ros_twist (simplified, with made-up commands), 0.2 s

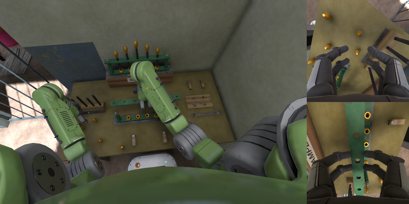R 429 -4 162, 1 0 -100, -100 1 -1, 24, tips 18 -21 130, 18 19 130, -18 20 130, -18 -20 130. L 385 353 128, 0 0 -100, 88 47 0, 46, tips 18 31 147, 18 -31 147, -18 -30 147, -18 30 147. Base. Camera 94 -6 844, 43 -5 -90, -11 -99 0

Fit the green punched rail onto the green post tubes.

right_twist: {linear: {x: -0.010, y: 0.003, z: -0.051}, angular: {x: 0.00, y: 0.00, z: 0.00}}
right_gripper: {position: 0.009}
right_thumb: {thumb_x: 0.000, thumb_y: 0.000, thumb_z: 0.000}
right_index: {index_x: 0.000, index_y: 0.000, index_z: 0.000}
right_middle: {middle_x: 0.000, middle_y: 0.000, middle_z: 0.000}
right_ring: {ring_x: 0.000, ring_y: 0.000, ring_z: 0.000}
left_twist: {linear: {x: 0.000, y: 0.000, z: 0.000}, angular: {x: 0.00, y: 0.00, z: 0.00}}
left_gripper: {position: 0.045}
left_thumb: {thumb_x: 0.000, thumb_y: 0.000, thumb_z: 0.000}
left_index: {index_x: 0.000, index_y: 0.000, index_z: 0.000}
left_middle: {middle_x: 0.000, middle_y: 0.000, middle_z: 0.000}
left_ring: {ring_x: 0.000, ring_y: 0.000, ring_z: 0.000}
cmd_vel: {linear: {x: 0.000, y: 0.000}, angular: {z: 0.00}}
